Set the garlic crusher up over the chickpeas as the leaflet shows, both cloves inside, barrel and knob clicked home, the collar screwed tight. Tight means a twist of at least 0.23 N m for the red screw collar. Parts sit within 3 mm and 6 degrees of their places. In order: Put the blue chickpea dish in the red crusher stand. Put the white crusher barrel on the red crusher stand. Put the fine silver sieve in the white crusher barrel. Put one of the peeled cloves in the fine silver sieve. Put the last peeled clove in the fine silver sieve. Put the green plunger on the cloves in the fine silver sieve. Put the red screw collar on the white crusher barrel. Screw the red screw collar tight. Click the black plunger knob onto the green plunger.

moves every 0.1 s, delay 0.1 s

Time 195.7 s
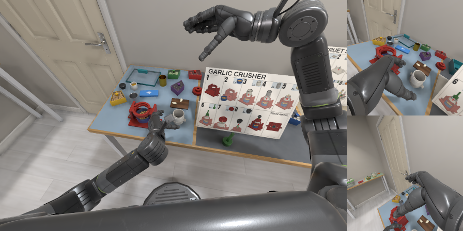C554 R516540345417555493470467589096t515488623i521606624m504606625r487607622l472604602e609579297 L497621335556565552567501426093t515507624i524399626m506400625r490460566l479461560e424626257 E495553

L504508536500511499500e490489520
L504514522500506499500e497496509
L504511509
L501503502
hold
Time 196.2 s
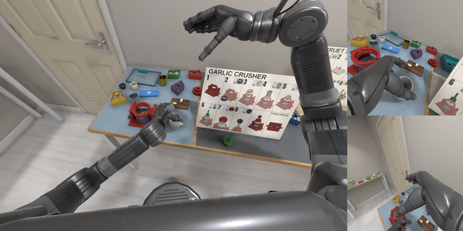C554 R516540345417555492470467589096t515488623i521606624m504606625r487607622l472604602e609579296 L501626347563565543556500417093t515507624i524399626m506400625r490460566l479461560e422622266 E495553

hold
hold
hold
L493499492
L488499485
L482499479
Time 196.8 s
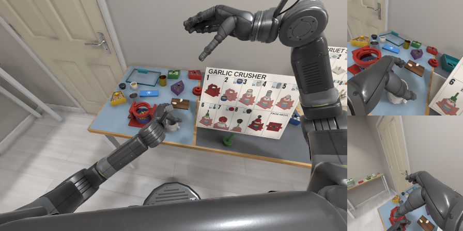C554 R516540345417555492470467589096t515488623i521606624m504606625r487607622l472604602e609579296 L500626345563565543557500418093t515507624i524399626m506400625r490460566l479461560e421622265 E495553

L481499477499500501500
L483499479
L488499485e485497490
L493500492
hold
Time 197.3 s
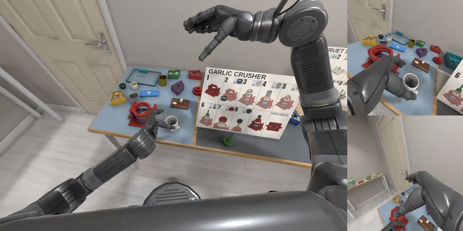C554 R516540345417555492470467589096t515488623i521606624m504606625r487607622l472604602e609579297 L492626336562566543557500418093t515507624i524399626m506400625r490460566l479461560e413622257 E495553

hold
hold
L503505502t500496500i500502500m500503500
L506511504t500494500i500504500m500505500
L507515505500501500500t500494500i500504500m500505500
L507514505t499494500i500504500m500505500
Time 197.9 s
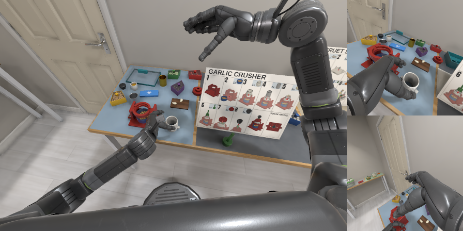C554 R516540345417555492470467589096t515488623i521606624m504606625r487607622l472604602e609579296 L493628337562566543557500418086t516503624i524402626m506402625r490460566l479461560e413622257 E495553

L506512504t499494500i500504500m500505500
L506511503t500494500i500504500m500505500
L504510503t500494500i500504500m500505500
L504509502t500495500i500504500m500505500
L502505501t500495500i500504500m500505500
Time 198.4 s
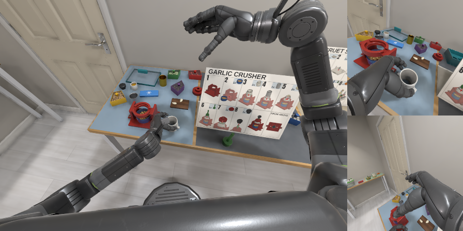C554 R516540345417555493470467589096t515488623i521606624m504606625r487607622l472604602e609579296 L497635339562566542556500417070t515494624i524409626m506410625r490460566l479461560e416624256 E495553

Lt500496500i500504500m500505500
Lt500496500i500504500m500505500
Lt500496500i500504500m500505500
Lt500496500i500504500m500505500
Lt500501500i500504500m500499500
Li500504500
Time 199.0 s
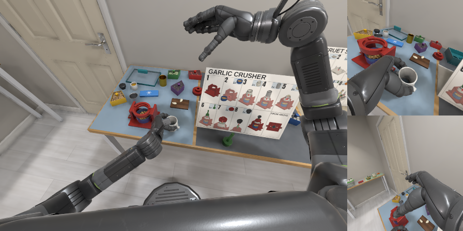C554 R516540345417555492470467589096t515488623i521606624m504606625r487607622l472604602e609579296 L497637340562566542556500417056t515488624i524417626m506418625r490460566l479461560e417624256 E495553

Li500504500
Lt501490499m500505499r500500499l500500499
Lt502469494i499512498m500515497r500500497l500500498
Lt504453485i498522496m500523494l500500497
Lt505450481i498526494m500525492r500500497
L499497499t505449480i498528493m499527491r500500497l501499497
L499487500r500500497e498497506
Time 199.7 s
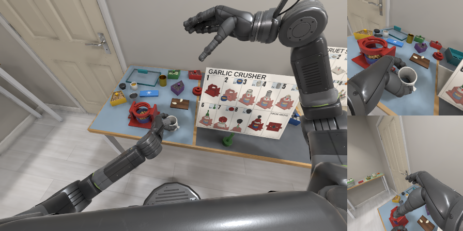C554 R516540345417555492470467589096t515488623i521606624m504606625r487607622l472604602e609579296 L497636340562566542556500417051t515485624i524419626m506419625r490460563l479461557e417624256 E495553

L497476500500499499500r500500497l501499498e498496511
L492465502500498500500t506449480r500500497l500500498e499495514
L487458503500496500500e500494516
L482454505500494500500r500499497l500500498e500492518
L476455507500493500500e500491519
